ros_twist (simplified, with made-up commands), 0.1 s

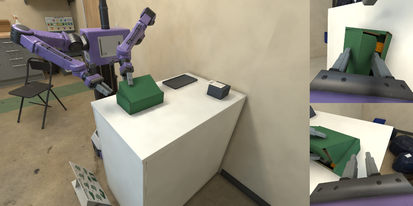R 541 -233 1023, 77 42 -48, 53 -84 13, 24. L 525 -95 1026, 60 -20 -78, -79 0 -61, 57. Base. Camera 1309 -523 1442, -66 54 -52, 61 79 4

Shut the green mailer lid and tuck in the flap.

right_twist: {linear: {x: 0.074, y: 0.079, z: 0.030}, angular: {x: -0.60, y: 0.53, z: 1.31}}
right_gripper: {position: 0.024}
left_twist: {linear: {x: -0.017, y: -0.003, z: -0.010}, angular: {x: 0.04, y: 0.72, z: -0.02}}
left_gripper: {position: 0.056}
cmd_vel: {linear: {x: 0.000, y: 0.000}, angular: {z: 0.00}}
